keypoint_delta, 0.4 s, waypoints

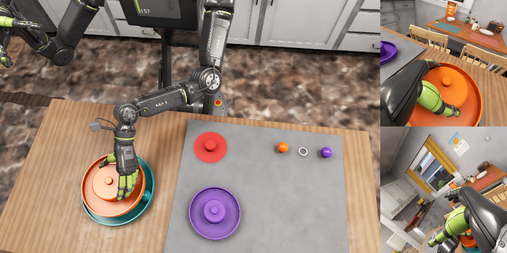R -470 497 504, 92 5 -40, -39 -17 -91, 96, tips 15 -12 123, 21 106 124, 4 106 125, -13 107 122, -28 104 102. L -329 848 239, -61 70 -38, -54 -1 84, 96, tips 20 8 124, 21 -115 119, 3 -114 122, -14 -110 121, -28 -103 103. Base. Camera 939, -8 89 44, 100 9 0

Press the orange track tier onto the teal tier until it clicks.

R500500500500500500500500500 L500499500503500497498500505t501449496i500534508m501519503r502510503l500499499 B500500500
